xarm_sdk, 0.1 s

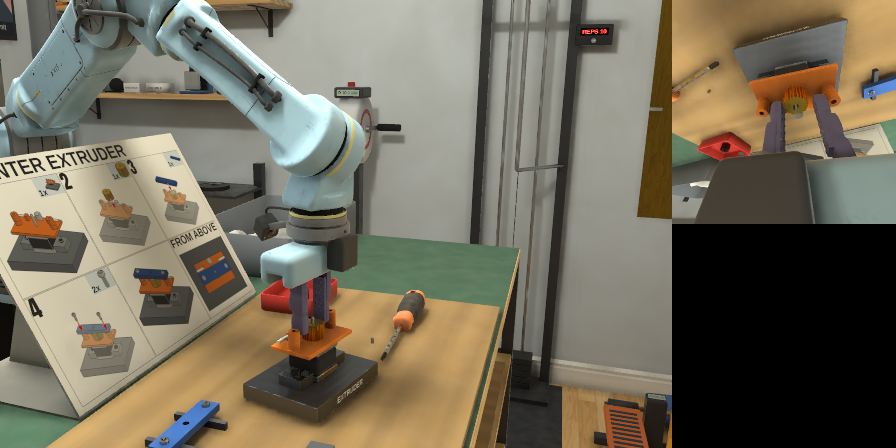R 665 -212 97, 0 0 -100, -23 -97 0, 30. Base. Camera 907 -843 361, -32 92 -23, 94 33 0
arm.set_servo_cartesian([665.1, -212.2, 97.4, -179.7, 0.1, -13.3])
arm.set_gripper_position(352)
base.move(0.0, 0.0, 0.0)

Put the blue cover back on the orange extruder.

arm.set_servo_cartesian([661.4, -216.7, 120.4, -179.7, 0.1, -8.8])
